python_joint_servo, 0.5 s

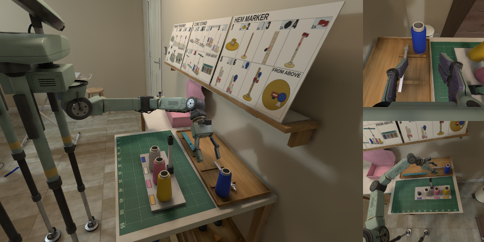R joints -26 79 75 91 76 61 30, 752 -359 103, -1 -76 -65, -100 -1 2, 71. Torso joints 618. Base. Camera 442 -892 549, 29 85 -43, 95 -31 4
arm.servo_j([-0.445, 1.385, 1.313, 1.582, 1.331, 1.065, 0.525])
arm.gripper.move(0.071)
torso.move(0.618)
base.move(0.000, 0.000, 0.000)

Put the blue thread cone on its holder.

arm.servo_j([-0.357, 1.403, 1.307, 1.486, 1.337, 1.050, 0.552])
